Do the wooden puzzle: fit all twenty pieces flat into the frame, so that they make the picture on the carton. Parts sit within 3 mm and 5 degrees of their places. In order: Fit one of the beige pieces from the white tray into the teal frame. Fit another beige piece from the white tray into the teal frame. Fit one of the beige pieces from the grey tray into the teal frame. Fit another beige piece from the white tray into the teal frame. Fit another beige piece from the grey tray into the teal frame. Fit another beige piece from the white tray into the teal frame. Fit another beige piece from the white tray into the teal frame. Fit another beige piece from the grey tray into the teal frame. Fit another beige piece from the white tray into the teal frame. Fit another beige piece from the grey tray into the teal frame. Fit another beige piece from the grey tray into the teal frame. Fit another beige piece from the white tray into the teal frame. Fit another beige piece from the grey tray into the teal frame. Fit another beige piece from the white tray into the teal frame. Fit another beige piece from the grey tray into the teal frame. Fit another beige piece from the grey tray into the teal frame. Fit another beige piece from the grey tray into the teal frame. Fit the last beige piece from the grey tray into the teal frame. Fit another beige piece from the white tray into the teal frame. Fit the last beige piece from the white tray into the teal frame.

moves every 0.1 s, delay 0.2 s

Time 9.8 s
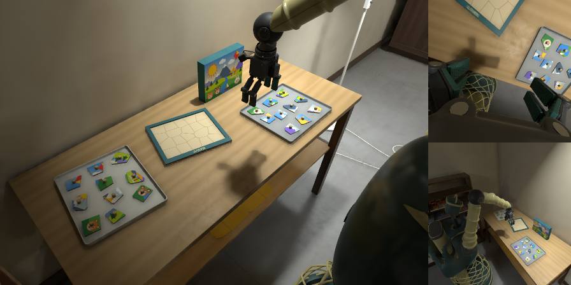C544 R538651462500600500566500575112e627525420

hold
R500498500
R500494500e500495500
R500489500e499489500
R500485499e499484500
R500481499e500481500
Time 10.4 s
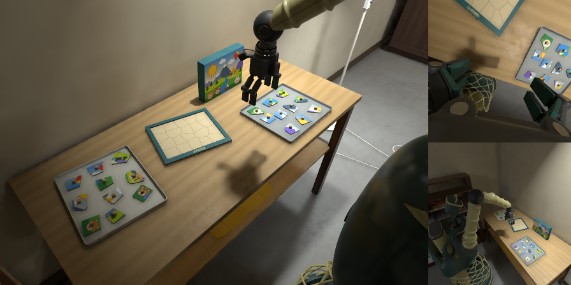C544 R538648463500600500566500575112e627523420

R500476500e502479499
R500475500e502479499
R500476499e501479499
R500478499e500479500
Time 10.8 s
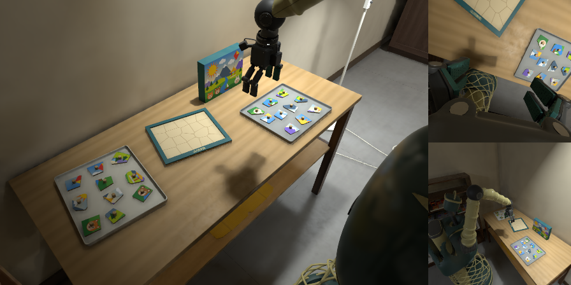C544 R538638463500600500566500575112e628514420

R500480500e499479500
R500480500e499479500
R500479500e500479500
R500480500e500479501
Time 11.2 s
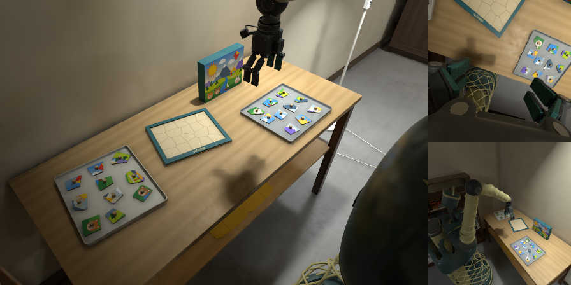C544 R538629463500600500566500575112e628505419

R500479500e500479501
R500479499e500479500
R500478499e500479499
R500480499e499479500
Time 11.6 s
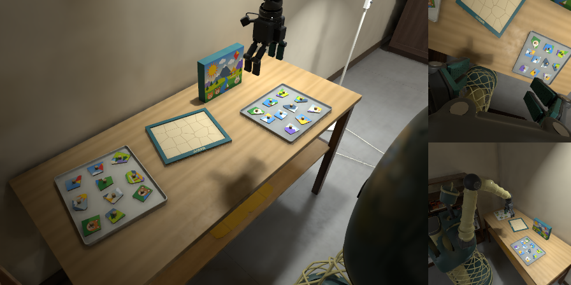C544 R538620463500600500566500575112e628495420

R500479500e500479500
R500479500e500480500
R500479500e500480500
R500480500e500480501
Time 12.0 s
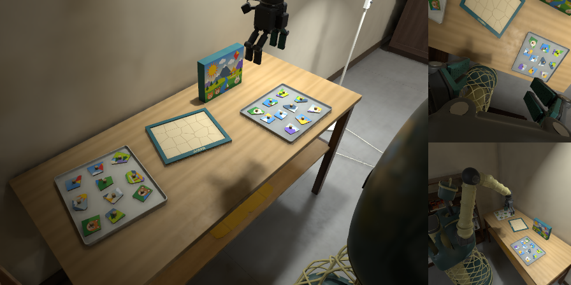C544 R538611463500600500566500575112e628486419

R499481500e499480501
R499480500e499479500
R500480499e500479500
R500482499e499480501
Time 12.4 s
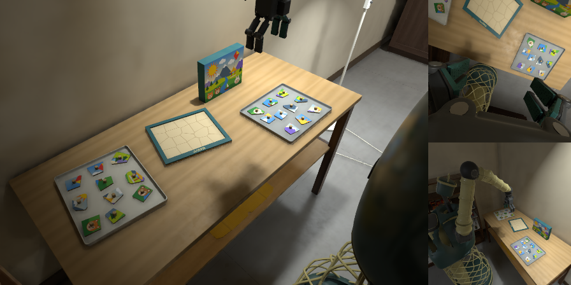C544 R537602463500600500566500575112e627477420

R500486499e497482502
R500492500e498489501
hold
hold
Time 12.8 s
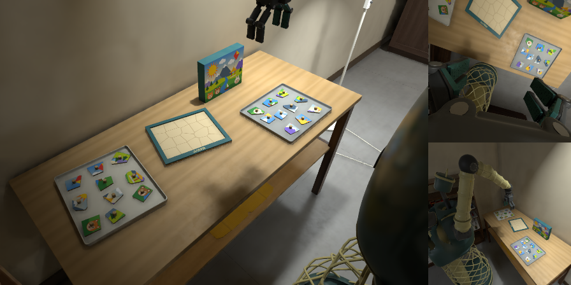C544 R538596462500600500566500575112e627470420

hold
hold
hold
B500500502
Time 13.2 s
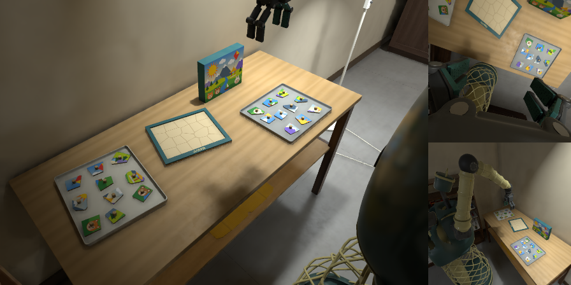C544 R538596462500600500566500575112e627470420

B500500513
B500500530
R498500499 B500500546
R497500498 B500500557
B500500560
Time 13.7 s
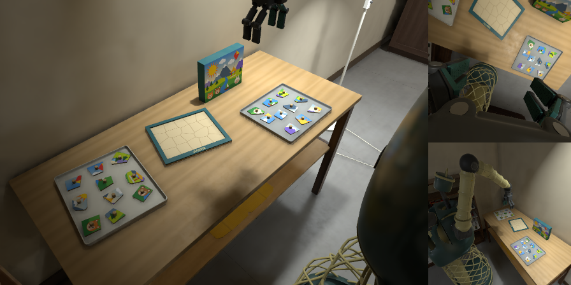C544 R532596459499600500563500578112e623470420

B500500556
B500500546
B500500530
B502500514
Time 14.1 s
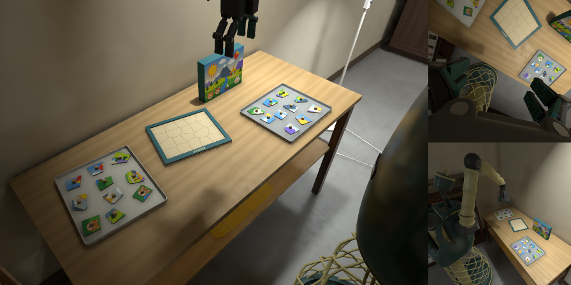C544 R509596438500600500547500588112e605470417

B512500515
B527501529
B539501543
B545502549
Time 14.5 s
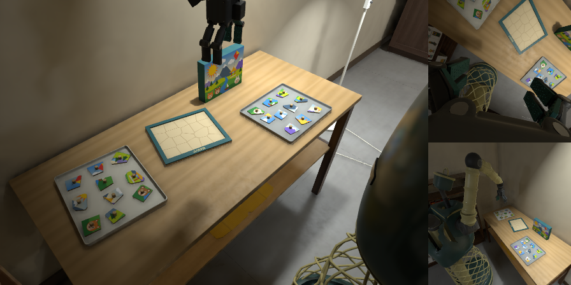C544 R501595431499600500542500591112e594470418

B544502549
B535501538
B520501522
R504498500
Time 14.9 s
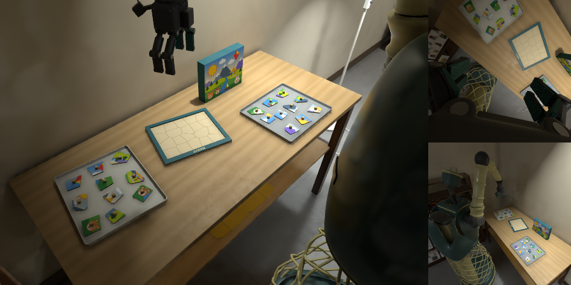C544 R469596420500600500528500596112e566470419

R505497501
hold
R499501500
hold
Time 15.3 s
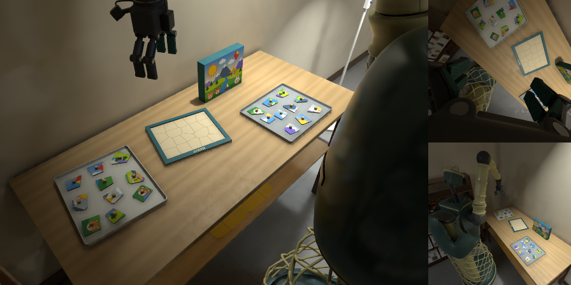C544 R465596417500600500526500597112e564470419

hold
hold
hold
hold
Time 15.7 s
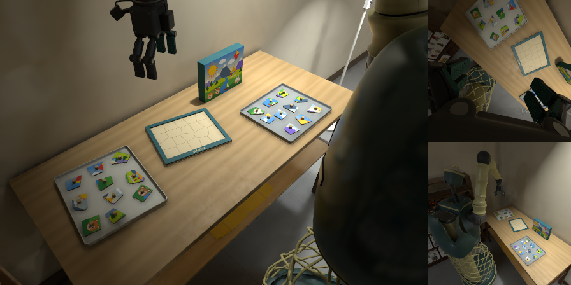C544 R465596417500600500526500597112e564470419

R498501499500500500460
R495506496500502500460
R489513492500505500460
R480524488500508500460
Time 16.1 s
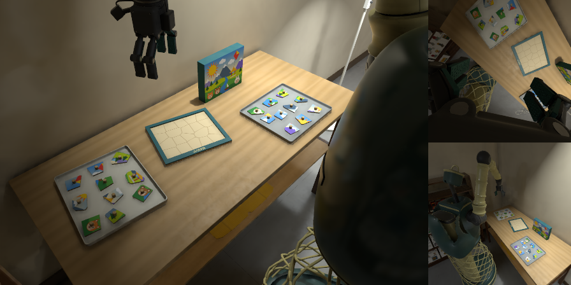C544 R465596417500600500526500596100e562471419

R473533484500510499460
R470539482500512500466
R470543482500513500500
R470544482500513501500
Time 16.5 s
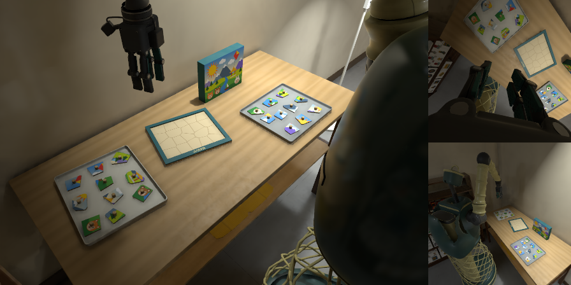C544 R455608411501600500539500592023e546476411

R469546481500512501500
R469547481500513501500
R469548481500513501500
R469548481500513501500
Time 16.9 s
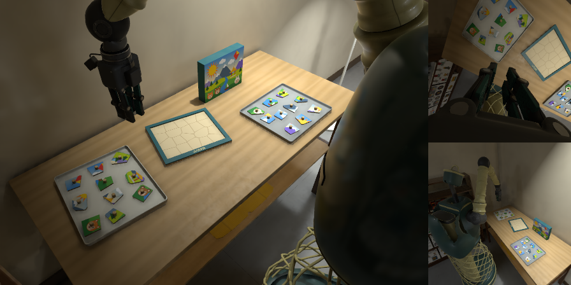C544 R442628403501600500556500583022e525488401

R470549482500513501500
R470551482500513501500e460541483
R469552481500512501500e461543494
R469553481500512501500e463545500
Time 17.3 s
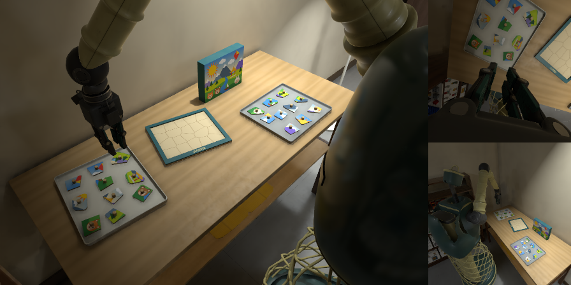C544 R429649395501600500571499570022e506505392

R469555482500513501500e464549502
R469555482500513501500e466552505
R470555481500513501500e468554507
R473551484500512502500e473551502
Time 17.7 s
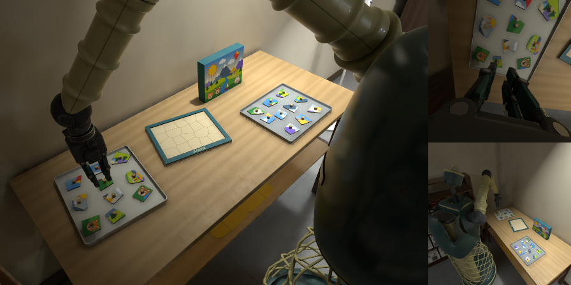C544 R415673387501600500583499556022e490527392

R478544487500510502500e479544503
R484532490500507501500e486534502
R489521494500505501500e491523499
R493512497e495513501
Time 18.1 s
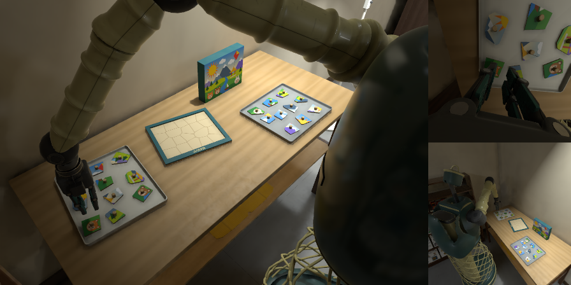C544 R404694380501600500591499541022e480547393

R497506499e497507504
R499503500e500502503
Re500501501
hold
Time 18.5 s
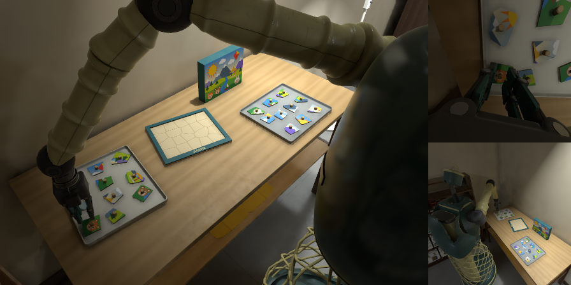C544 R402699379501600500592500538022e479551394

hold
R503501501
R505503503
R503507502
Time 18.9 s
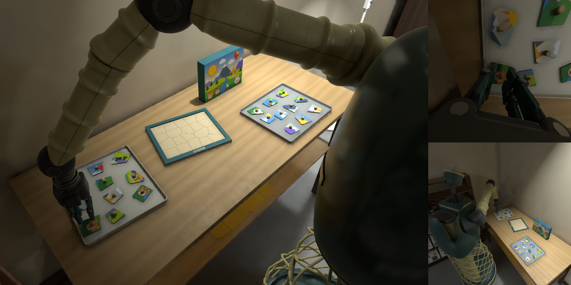C544 R402699379500600500592500538022e479551394

R501511501
R501515500
R501515500
R500510500
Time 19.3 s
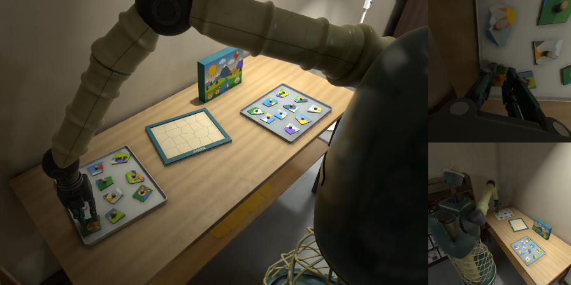C544 R403704380500600500592500538022e478554394

R500505500
hold
hold
hold
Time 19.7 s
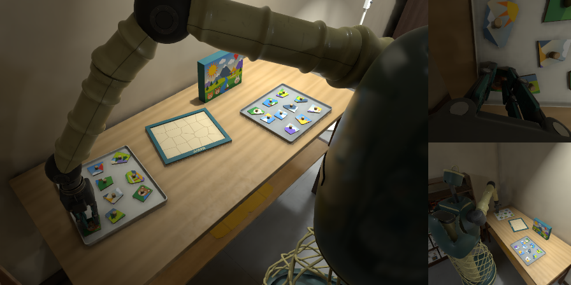C544 R403707380500600500592500538022e477556394

R500500500500500500478
hold
hold
hold
R501492501
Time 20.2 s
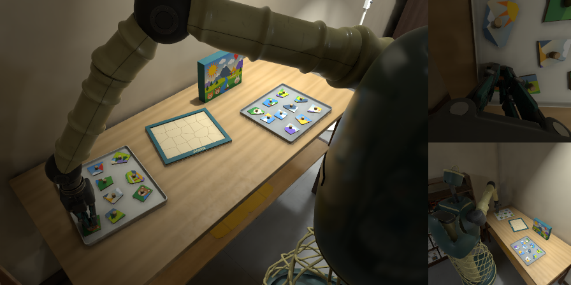C544 R403707380500600500592500538011e477556394

R502478503
R508473511500496500500e508475512
R517480522500488500500e509475524
R524488533500480500500e509478536
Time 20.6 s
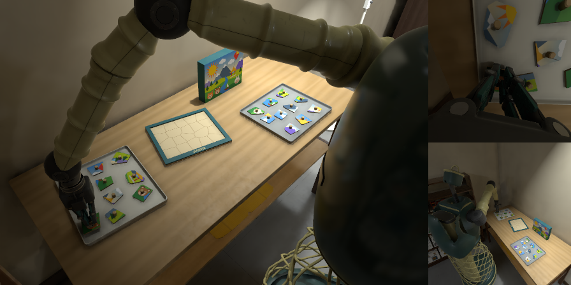C544 R404701381500600500592500539011e479549396

R530490543500474500500
R534490547500470499500
R536491548500468499500
R535493548500468499500
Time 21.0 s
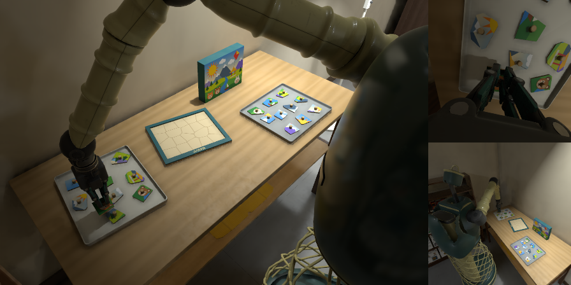C544 R415695397499600500575500567011e484539414

R536497548500469499500
R535499547500469500500e521492553
R535501548500468500500e523495555
R535502548500469499500e523498552
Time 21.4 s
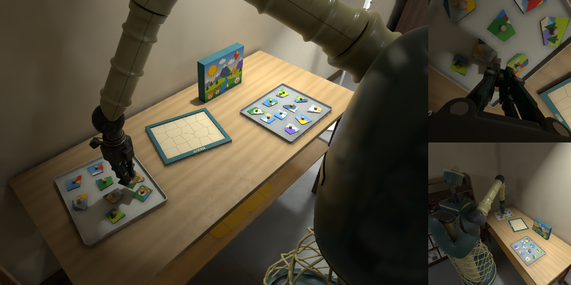C544 R430693418500600500535500594011e493533437

R535504548500469499500e524501550
R532507544501471500500e525503547
R529508539501474500500e523506541
R522507530500479500500e517505530
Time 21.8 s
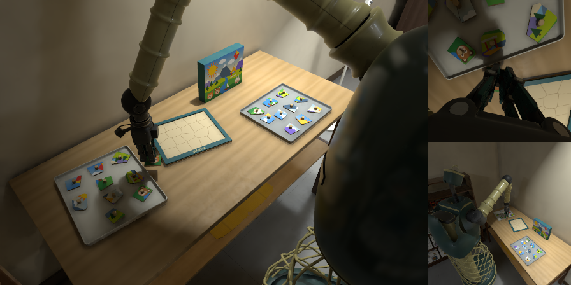C544 R445695439500600500488500599011e503533459

R515506521500485500500e512505521
R510505512501491499500e507504513
R506503506e503503506
R502501503500499500500e501500501
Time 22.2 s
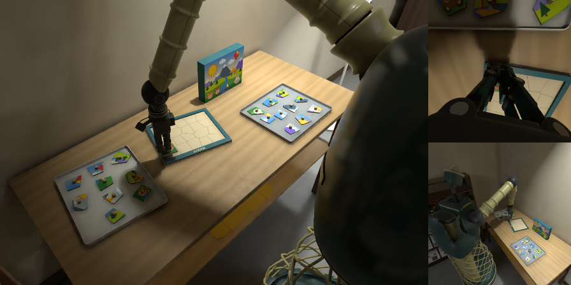C544 R454698451500600500461500592011e509536470

Re500500500
hold
hold
hold
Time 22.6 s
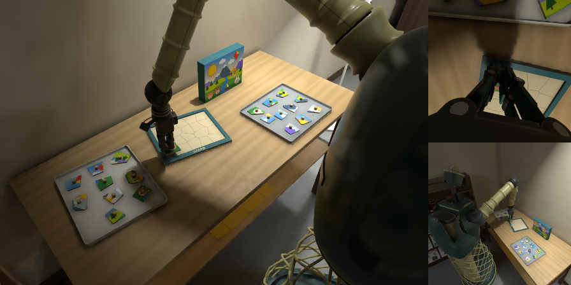C544 R455698452500600500458500591011e510536470

R501501504
R502503507
R501509505
R500514502
R500513500
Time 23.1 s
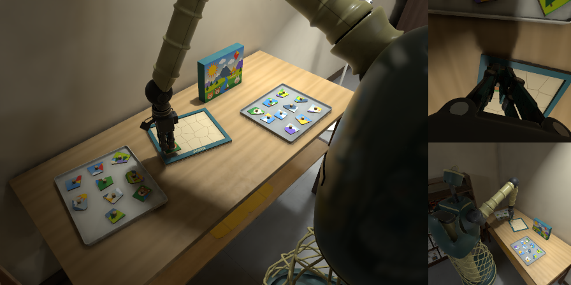C544 R455700454500600500459500591011e510537472

R500508499
R500504498
R500503498
R499503499
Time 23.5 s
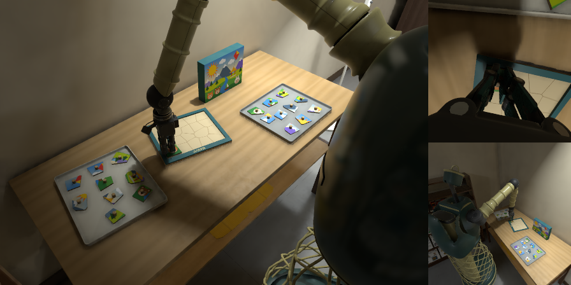C544 R455705454500600500459500591011e507540471

R499503499
hold
hold
R501501500500500500514
